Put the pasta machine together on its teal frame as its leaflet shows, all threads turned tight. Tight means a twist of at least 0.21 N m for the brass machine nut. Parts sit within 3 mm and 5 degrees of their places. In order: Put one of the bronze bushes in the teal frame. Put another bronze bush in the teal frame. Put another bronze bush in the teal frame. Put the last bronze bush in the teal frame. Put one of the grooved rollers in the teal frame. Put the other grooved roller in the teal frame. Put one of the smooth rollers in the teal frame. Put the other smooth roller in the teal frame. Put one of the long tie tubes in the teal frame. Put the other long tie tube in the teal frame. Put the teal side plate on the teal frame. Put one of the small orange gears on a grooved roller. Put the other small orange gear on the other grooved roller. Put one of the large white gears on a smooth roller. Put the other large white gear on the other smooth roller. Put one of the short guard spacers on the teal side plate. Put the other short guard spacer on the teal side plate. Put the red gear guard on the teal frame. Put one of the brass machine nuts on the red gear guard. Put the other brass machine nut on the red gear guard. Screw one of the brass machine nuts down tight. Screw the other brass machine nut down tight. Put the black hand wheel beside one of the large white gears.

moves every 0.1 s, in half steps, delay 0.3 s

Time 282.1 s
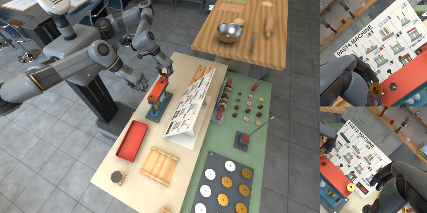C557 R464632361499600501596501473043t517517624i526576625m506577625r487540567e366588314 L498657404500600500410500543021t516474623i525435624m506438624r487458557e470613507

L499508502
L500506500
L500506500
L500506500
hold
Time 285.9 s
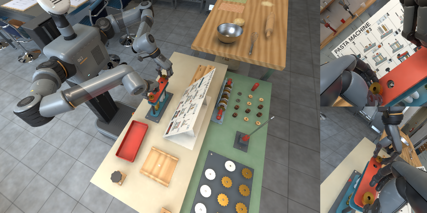C557 R478656367500600500547500588039t517519623i526575625m506575624r487540566e387604313 L497661405500600500410500543021t516474624i525435624m506438624r487458557e470615507

hold
R500500500
hold
Rt500502500i500498500m500497500 Lt502488497m500505498r500499499
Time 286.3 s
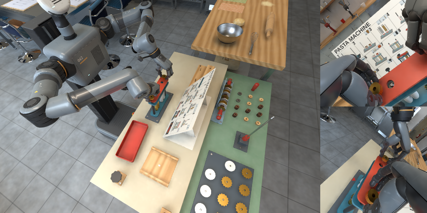C557 R478661367500600501543500590039t517519623i526575625m506575624r487540566e388606313 L497661405499600500410500543021t516474624i525435624m506438624r487458557e470615507

Rt500505500i500495500m500495500 L498500499i500506499m500506498
R502498501 Lt502487497
Rt500504500i500495500m500495500 L498500499
Rt500504500i500495500m500495500
Rt500499500i500495500m500495500
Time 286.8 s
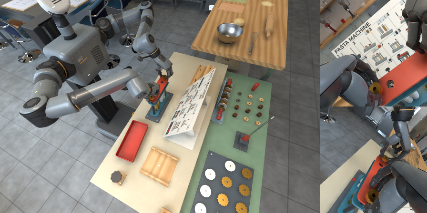C557 R478661367500600500543500590032t517523623i526571625m506571624r487540566e388606313 L497661405500600500410500543021t517474623i525435625m506438624r486457556e470615507

R500500500500502500500i500495500m500495500 L498500499500502500500
R500500500500512500500i500495500m500495500 L498500499500514500500
R500500500500524500500i500495500m500495500 L498500499500528500500
R498500499500542500500t500503500i500499500m500499500 L497500501500546500500
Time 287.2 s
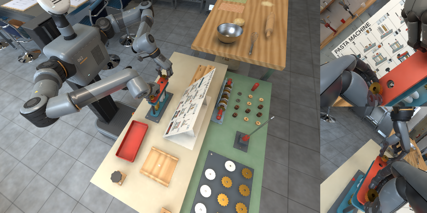C557 R478661367500600500544500590026t517523624i525565625m506565625r487540566e388606313 L497661405500600500410500543021t517474623i525435625m506438624r486457556e470615507

R499500497500558500500t501508499i500498499m500497498r500500499 L496500500500564500500
R499502497498570499500t501513497i500496498m500495497r500500497e468462501 L496502500500578500500
R499500497498578499500t501513497i500494498m500494497 L497502501500586500500
R500500500500578500500t501513497i499492498m500493497r500500497 L496500502500586500500
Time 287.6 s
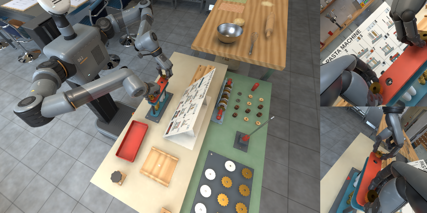C557 R478661367499600501569500573023t517524624i525563625m506564625r487540566e383602312 L497661405500600500429500571021t517473623i525435625m506438625r486457556e467615513

R500500500501580498500m500492497r500500497 L496502502499588502500
R500500500499582497500r500500497 L496502502501590503500t500489497i499508497m500507497
R500500500498584499500r500500497 L496500502502594501500e527518455
R500500500500586500500 L496500502500598500500
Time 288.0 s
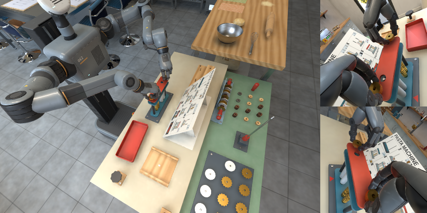C557 R478661367499600501597501522021t517525623i525563625m506563624r487540562e380597313 L497661405500600500487500599021t517473623i525434625m506438625r486457556e467615514

R502500501500588500500r500501497e556484531 L498500503500596500500
R502500501498588499500 L500500504500596500500
R500498500498586499500i500494498m500494498 L500500504500596500500t502489498i500506499
R502498501499582502500t501506499i500497499m500497499e563490546 L500500504503590499500t501495499i500503499m500503499e518504414
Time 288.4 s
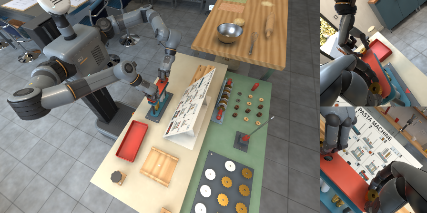C557 R479661367499600501591501458021t517525623i525562624m506563624r487541559e388595317 L497661405500600500556500583021t516473623i525435624m506438625r486457556e473620501

R501500503499570502500t501500500i500501500m500500499r500499501 L500500504503578499500t501500500i500499500m500501500
R501500503498556499500t501500500m500501500 L500500504501562498500t500501500m500499500
R501500503499540502500t501499500i500502500m500502500 L502500504501544498500t500501500i500498500m500498500
R501498503499522502500t500498500i500502500m500502500 L502500504501526498500t500502500i500498500m500498500
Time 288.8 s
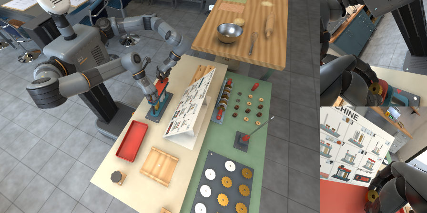C557 R479662366500600501551501414023t516524623i525562624m506563624r487541558e401593326 L497661405500600500596501530022t515475623i525435624m506437625r486457556e477622484

R501498503500508500500t500497500i500504500m500503500 Lt500503500i500497500m500497500
R499500502500502500500t500495500i501509500m500508500r500500504 Lt501504500i501494500m500491499r500502504
Rt500497500r500500505 Li500496500m500491499r500501505
Rt501500500m500505500r500500506 Li500497500r500501505
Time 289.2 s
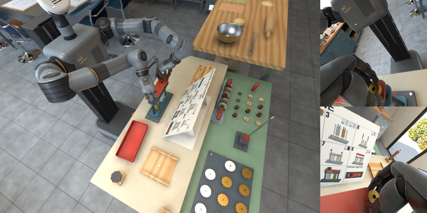C557 R479661367500600500533500406028t516521623i525565624m506566624r487540558e405593330 L497661405500600500600500508028t516477623i525432624m506433625r486457556e478623478

Rm500501500r500500504 Lm500499500r500501506
R498500499500498500500r500500503 L498500496500498500500m500502500r500501505
R498500499500486500500t500501500 L498500496500486500500r500501504
R497500501500470500500e478494483 L497500498500470500500
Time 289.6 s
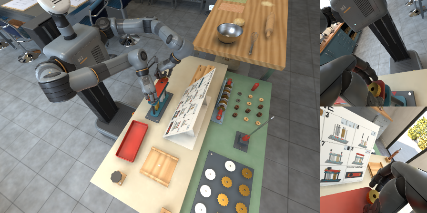C557 R479662367500600500533500406037t517519623i526573624m506573625r487540565e406593330 L497661406500600500600500508037t516479623i526427624m506425624r487459562e478623478

R497498501500450500500 L496498500500452500500e498494544
R497498501502432501500 L497498501499434502500r500500501
R497500501502416501500 L499500502499418502500
R499500502500406500500e431512453 L498500499500408500500e479486587
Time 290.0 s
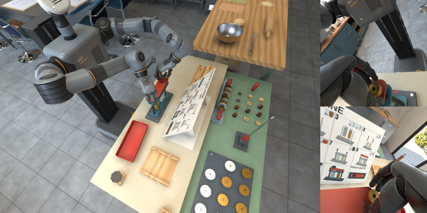C557 R479661367500600500554500416036t517520623i526573624m506573625r487540566e401593326 L497661405500600500596500530036t516480623i526427624m506427624r487460566e477622483

R497500501500402500500 L498498499500402500500
R497500501503402499500 L498498499497404501500
R497500501503406499500e449508476 L500500500497408501500
R498500499502412501500 L500500500498412499500
